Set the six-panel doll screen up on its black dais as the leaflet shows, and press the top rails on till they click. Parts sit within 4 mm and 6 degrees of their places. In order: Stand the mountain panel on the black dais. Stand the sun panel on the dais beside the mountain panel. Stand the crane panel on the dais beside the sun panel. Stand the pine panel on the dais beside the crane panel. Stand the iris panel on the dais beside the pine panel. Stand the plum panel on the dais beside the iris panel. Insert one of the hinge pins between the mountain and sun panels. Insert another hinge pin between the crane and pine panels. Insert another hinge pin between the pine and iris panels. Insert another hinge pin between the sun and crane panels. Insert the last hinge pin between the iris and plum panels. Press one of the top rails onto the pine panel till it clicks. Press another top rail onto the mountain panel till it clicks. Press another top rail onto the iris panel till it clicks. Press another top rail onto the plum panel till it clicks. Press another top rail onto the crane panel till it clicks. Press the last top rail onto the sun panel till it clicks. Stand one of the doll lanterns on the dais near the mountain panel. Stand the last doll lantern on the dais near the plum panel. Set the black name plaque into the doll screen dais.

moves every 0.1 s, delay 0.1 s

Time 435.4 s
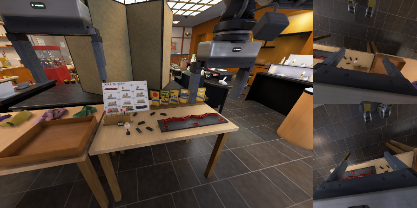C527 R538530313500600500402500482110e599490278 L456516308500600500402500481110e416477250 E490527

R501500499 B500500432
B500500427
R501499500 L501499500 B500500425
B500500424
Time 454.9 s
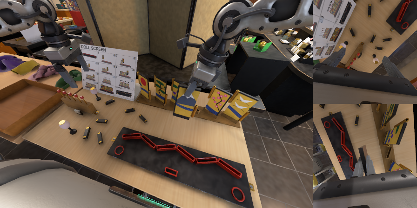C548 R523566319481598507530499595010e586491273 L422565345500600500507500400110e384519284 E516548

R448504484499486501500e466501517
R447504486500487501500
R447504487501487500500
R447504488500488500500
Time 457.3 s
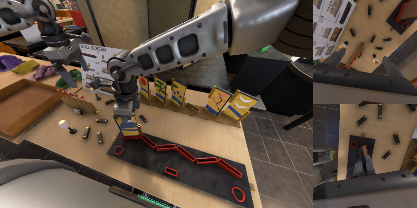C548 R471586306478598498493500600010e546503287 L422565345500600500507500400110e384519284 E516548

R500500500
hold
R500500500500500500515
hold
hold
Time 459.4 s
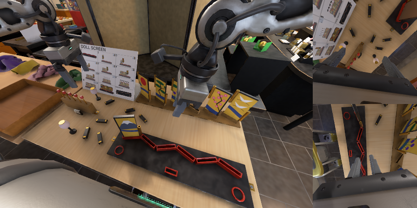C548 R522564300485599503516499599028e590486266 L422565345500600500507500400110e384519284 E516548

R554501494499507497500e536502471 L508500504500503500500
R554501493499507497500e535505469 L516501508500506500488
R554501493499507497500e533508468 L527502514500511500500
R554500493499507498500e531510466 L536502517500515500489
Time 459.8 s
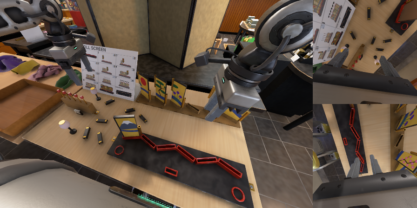C548 R545565297489599503527500596031e606488253 L428565348500600500498500400093e387516289 E516548

R554500494499507498500e530514465 L540502519500517500500
R554501493499507497500e530523467 L539501519500518500490
R554501493499508497503e530531469 L538502519500518500500
R554500493499508497500e526532469 L537502519500518500489
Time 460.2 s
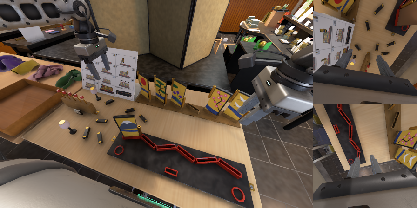C548 R569565294492600503537500593034e619498238 L445566356499600499472499404072e400509301 E516548

R554500494499507497500e520530470 L537502518500518499500
R554501493499507497500e516529470 L537502518501518499489
R554500493499507497500 L538501519501518500500
R555500494499507498500 L539501519500519500487
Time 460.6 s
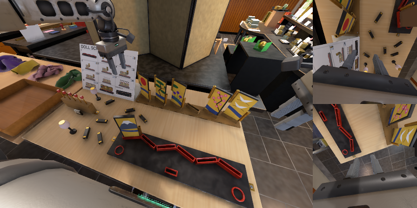C548 R592565291496600503547500588034e627510225 L462567365500600500447500415050e414508311 E516548

R555500494499506498500 L542502520500518500500
R554500493499506498503 L543503521500516500500
R552500493499506498500 L537507518501511500500
R549500494499505498500 L527513514
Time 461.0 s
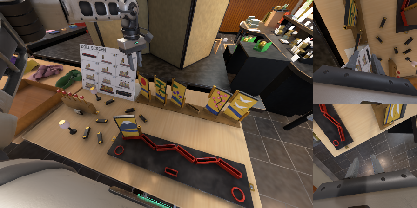C548 R615565288498600501555500584037e628518216 L479569373499600499428499430037e432510319 E516548

R538500496499504498500 L514516508
R525500497499503498500 L504516503
R513499499 L500512501
R506499500 L499506500
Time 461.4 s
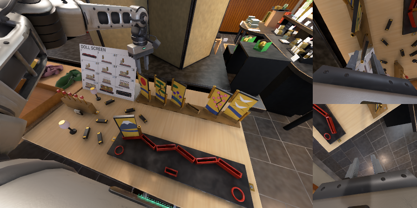C548 R628565286500600500558500581037e629520214 L483575375499600500428500430037e437514320 E516548

R502500500
hold
L500500500
hold
L500501500
L499507501499500499500
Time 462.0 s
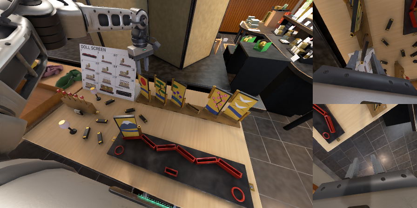C548 R628565286500600500558500581037e629520214 L483575375500600500428500430037e437514320 E516548

L498514501
L499517501
L500516501
L500514500
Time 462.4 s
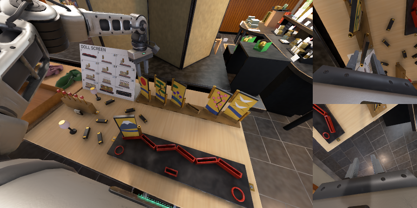C548 R628565286500600500558500581037e629520214 L483581376500600499428500430037e437517321 E516548

L500514500
L500514500
L500511500
L500507500
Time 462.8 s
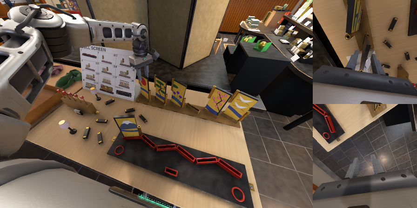C548 R628565286500600500558500581037e629520214 L483587376500600499428500430037e437520322 E516548

hold
L500500500
L500499500500500500463
hold
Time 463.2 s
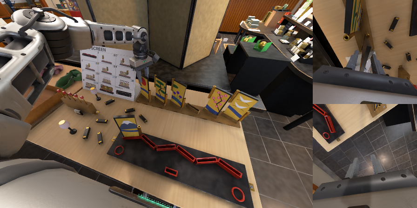C548 R628565286500600500558500581037e629520214 L483588376500600499428500430037e437520322 E516548

L500500500
hold
hold
hold
L500489500
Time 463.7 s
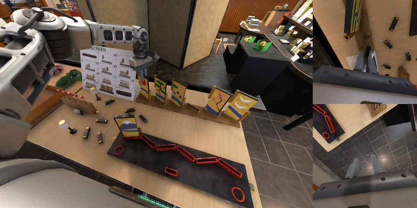C548 R628565286500600500558500581037e629520214 L483588376500600499428500430009e437520322 E516548

L500475500e500485497
L501461499
L502454496
L506454486500499500500
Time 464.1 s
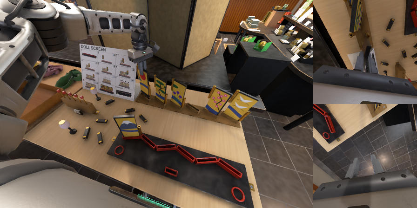C548 R628565286500600500558500581037e629520214 L483576375500600500428500430009e437515321 E516548

L510458475500498500500
L514468466500498500500
L515478462500498500500
L514487463
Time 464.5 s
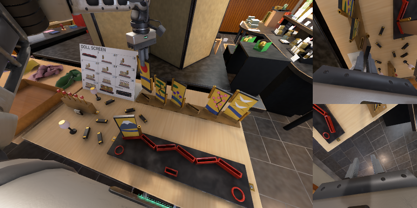C548 R628565286500600500558500581037e629520214 L488559362500600500430500428009e432504316 E516548

L514491465500499500500e495486493
L514492461499498500500
L515491455
L513490450500498500500
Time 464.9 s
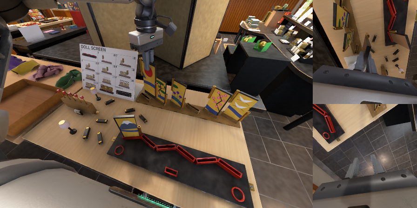C548 R628565286500600500558500581037e629520214 L494556347500600500432500427009e430499314 E516548

L510490449500498500500
L506489448500498500500e494485489
L502490449e493484488
L498490451499499500500e491487489
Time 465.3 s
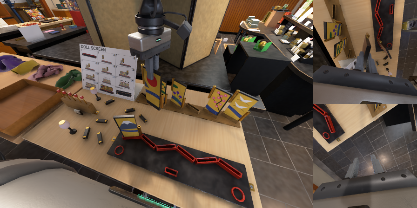C548 R628565286500600500558500581037e629520214 L498551322500600501434501425009e426492309 E516548

L494491456499498500500e490490489
L491495463e489492490
L491500468e490495492
L492512474e493499497
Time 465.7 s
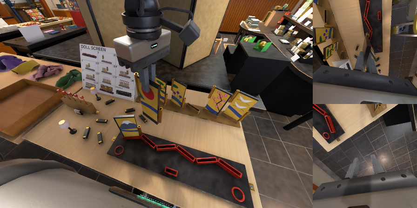C548 R628565286500600500558500581037e629520214 L494549305500600501435500424009e422488304 E516548

L493524479e496504501
L496526488e499506504
L498521495e501506505
L500513499
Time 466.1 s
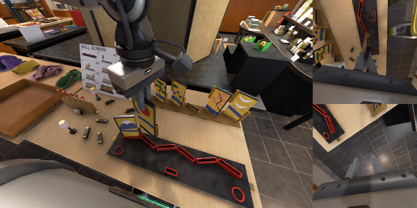C548 R628565286500600500558500581037e629520214 L492558299500600500435500424009e421490305 E516548

L500506500
hold
hold
hold
L499510502500499499500
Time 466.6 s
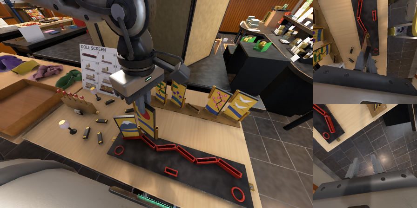C548 R628565286500600500558500581037e629520214 L492561298500600500435500424009e422491306 E516548

L498521503
L498528502
L499529502
L499528501e505510508
